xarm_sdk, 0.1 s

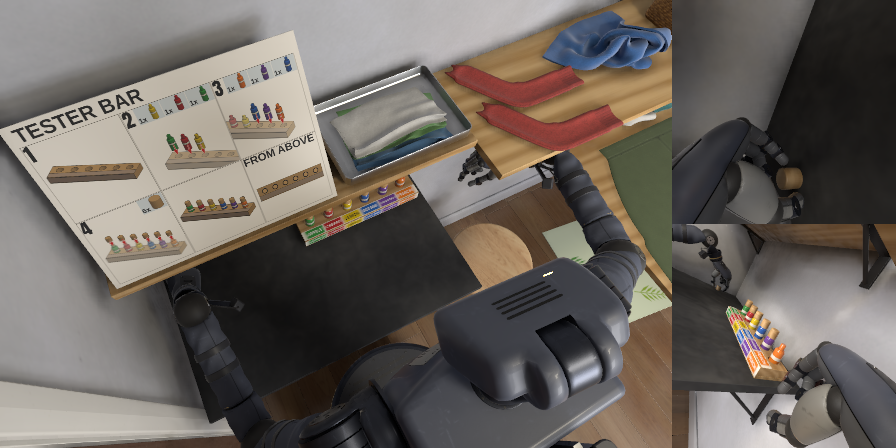R 469 -386 73, 16 50 -85, 52 69 50, 10, tips 15 29 124, 15 65 125, 6 43 74, -10 40 66, -21 39 60. L 559 411 17, 15 40 -90, -94 34 0, 21, tips 15 -21 124, 15 -72 125, 6 -43 74, -10 -40 66, -21 -39 59. Base. Camera 98 219 1085, 38 -20 -90, -47 -88 0
right.set_servo_cartesian([469.4, -386.2, 72.7, 149.6, -8.6, 147.9])
right.set_gripper_position(90)
right.move_thumb(15.4, 28.9, 124.2)
right.move_index(15.5, 64.8, 125.2)
right.move_middle(6.2, 43.2, 74.3)
right.move_ring(-9.6, 39.9, 65.6)
right.move_little(-21.1, 39.3, 59.9)
left.set_servo_cartesian([559.1, 411.0, 17.5, -180.0, 25.3, -109.9])
left.set_gripper_position(187)
left.move_thumb(15.0, -21.5, 124.1)
left.move_index(15.2, -72.1, 125.5)
left.move_middle(6.2, -43.1, 74.1)
left.move_ring(-10.1, -40.0, 66.1)
left.move_little(-21.4, -39.3, 59.4)
base.move(0.0, 0.0, 0.0)

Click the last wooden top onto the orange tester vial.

right.set_servo_cartesian([469.5, -386.3, 72.5, 149.6, -8.6, 147.9])
right.move_thumb(15.3, 29.4, 124.2)
right.move_index(15.4, 64.0, 125.1)
right.move_middle(6.0, 43.6, 73.7)
right.move_little(-20.9, 39.3, 60.0)
left.set_servo_cartesian([559.3, 411.2, 18.0, -179.9, 25.4, -109.9])
left.set_gripper_position(147)
left.move_thumb(15.0, -25.5, 124.1)
left.move_index(15.2, -67.1, 125.5)
left.move_middle(6.1, -43.6, 73.5)
left.move_ring(-10.3, -40.1, 65.2)
left.move_little(-21.2, -39.2, 59.0)
base.move(0.2, 0.0, 0.0)
